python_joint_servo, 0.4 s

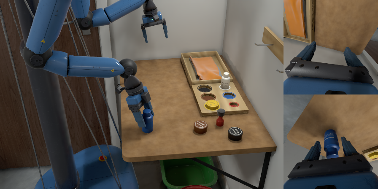R joints 2 -35 114 -12 -65 41, 259 -264 55, 24 -20 -95, 63 78 0, 68. L joints 5 -4 115 3 -101 77, 437 235 174, 17 -3 -98, -97 15 -18, 93. Torso joints 778. Base. Camera 32 -1314 862, 17 82 -54, 97 -22 -4
right.servo_j([0.036, -0.618, 1.995, -0.211, -1.128, 0.713])
right.gripper.move(0.068)
left.servo_j([0.083, -0.078, 2.007, 0.046, -1.757, 1.342])
left.gripper.move(0.093)
torso.move(0.778)
base.move(0.000, 0.000, 0.000)

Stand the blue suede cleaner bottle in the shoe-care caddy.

right.servo_j([0.031, -0.620, 1.995, -0.213, -1.126, 0.719])
right.gripper.move(0.016)
